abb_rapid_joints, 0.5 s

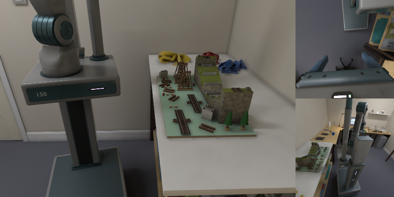R joints 33 1 -5 126 0 53 -38, 334 -214 283, 0 0 -100, 0 100 0, 110. Torso joints 555. Base. Camera 912 154 440, -86 20 -47, 23 97 0
MoveAbsJ [33.1,1.0,-4.9,125.6,0.1,53.4,-38.1], vmax, fine, tool0;
g_MoveTo 110.0;
Set_torso [555.0];
Set_base [0.0,0.0,0.0];

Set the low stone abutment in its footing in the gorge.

MoveAbsJ [33.0,1.0,-4.8,125.7,0.1,53.3,-37.9], vmax, fine, tool0;
Set_base [-0.1,0.0,13.1];
